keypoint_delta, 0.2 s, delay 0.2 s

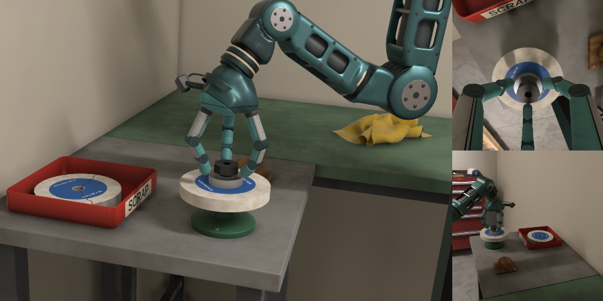R 19 325 931, 0 100 0, 88 0 48, 56, tips 0 -36 152, 32 18 152, -32 18 152. Base. Camera 434, 2 31 95, 100 -6 0

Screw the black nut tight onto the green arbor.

R500494500488500493512500506t500493500i506503500m494504500 B500500500
